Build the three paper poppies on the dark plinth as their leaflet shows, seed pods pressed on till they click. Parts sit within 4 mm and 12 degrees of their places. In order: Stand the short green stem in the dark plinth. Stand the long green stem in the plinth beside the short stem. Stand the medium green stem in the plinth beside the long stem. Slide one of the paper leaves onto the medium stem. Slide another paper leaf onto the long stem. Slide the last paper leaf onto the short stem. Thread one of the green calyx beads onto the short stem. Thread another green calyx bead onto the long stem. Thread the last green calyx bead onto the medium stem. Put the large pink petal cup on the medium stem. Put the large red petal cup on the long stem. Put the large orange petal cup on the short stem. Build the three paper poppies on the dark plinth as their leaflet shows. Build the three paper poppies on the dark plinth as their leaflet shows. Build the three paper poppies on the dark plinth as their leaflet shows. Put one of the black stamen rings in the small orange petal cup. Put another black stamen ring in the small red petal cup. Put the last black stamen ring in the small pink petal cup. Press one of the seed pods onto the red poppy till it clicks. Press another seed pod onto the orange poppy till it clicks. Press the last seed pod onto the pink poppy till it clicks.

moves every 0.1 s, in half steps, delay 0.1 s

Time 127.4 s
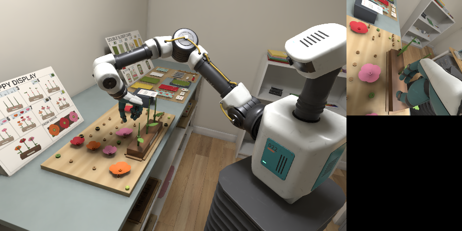C529 R469617440498600499571502571025t515527625i524567625m506567625r490540566l479539560e517542454

R459590498502504498500
R475572496
R489554496
R500526498500500500500
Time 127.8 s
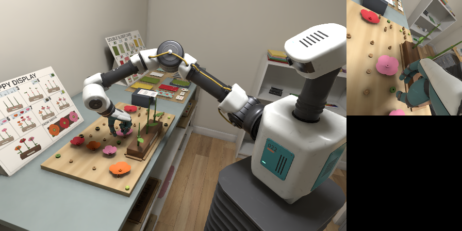C529 R460636441500600500572500569025t515527625i524567625m506567625r490540566l479539560e507550445

R502506500
hold
R504496497
R504500497
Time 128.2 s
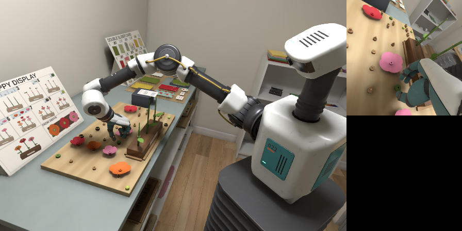C529 R459640441500600500572500569025t515527625i524567625m506567625r490540566l479539560e506552443

R502512500
R502524502
R502524502
R502516500
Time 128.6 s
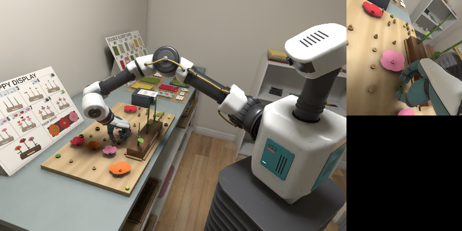C529 R459644441501600500572499569025t515527625i524567625m506567625r490540566l479539560e505554442

hold
hold
R504496499
hold
Rt500506500i500496500m500496500
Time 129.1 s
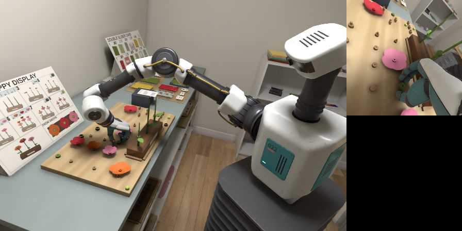C529 R459646441500600500572500569025t515527625i524567625m506567625r490540566l479539560e504555442

hold
Rt500506500i500496500m500496500
Rt500504500i500496500m500495500
Ri500496500
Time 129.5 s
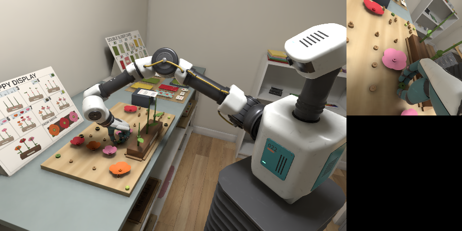C529 R459646441500600500572500569015t515533625i524563625m506563625r490540566l479539560e504555442

Rt500504499i499499500m500499500r500500499l500500499
Rm500500499r500500497l500500498
Rt500506498i499499499m500498499l500500497
Rm500497499r500500497
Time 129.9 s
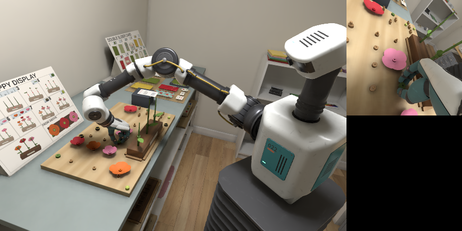C529 R459646441500600500572500569012t515534624i523561625m506562625r490540564l479539558e504555442

Rt500505499i500498500r500501498l501501498
Rr500501498
Rl500501499
hold
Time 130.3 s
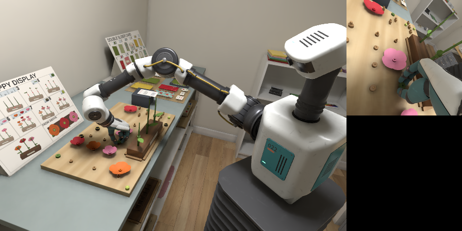C529 R459646441500600500572500569011t515534625i523560625m506561625r490541561l479540556e504555442

R502492500
R502474500
R506448499500498502500
R516420496498494502500
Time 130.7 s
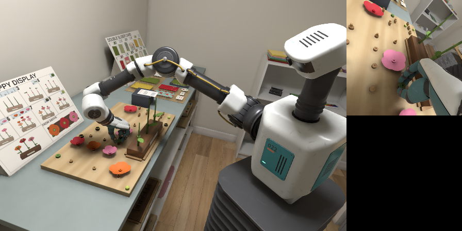C529 R459643441500600500572500569011t515535625i523560625m506561625r490541561l478540555e505554442

R523400493498488502500
R535390489498484502500
R542390484500484502500
R553396474502484500500
